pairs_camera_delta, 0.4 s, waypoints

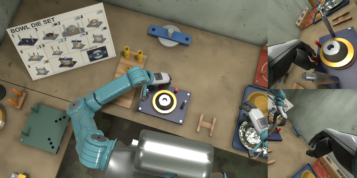R 450 93 1317, -16 -22 96, -25 -93 -25, 19, tips 15 30 125, 23 64 125, 6 64 125. L 123 -17 1488, 4 28 96, -94 34 -5, 24, tips 15 -28 124, 24 -66 125, 7 -66 126. Base. Camera 1489, -1 -28 -96

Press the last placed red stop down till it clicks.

R: grip=+1 thumb thumb_x=+0 thumb_y=+0 thumb_z=+0 index index_x=+0 index_y=+0 index_z=+0 middle middle_x=+0 middle_y=-1 middle_z=+0 | L: position x=+5 y=-8 z=-22 rotation rx=-1.0 ry=-3.3 rz=+1.0 grip=+1 thumb thumb_x=+0 thumb_y=+0 thumb_z=+0 index index_x=+0 index_y=+1 index_z=+0 middle middle_x=+0 middle_y=+0 middle_z=+0 | base forward=+0 left=+0 turn_left=+0.0
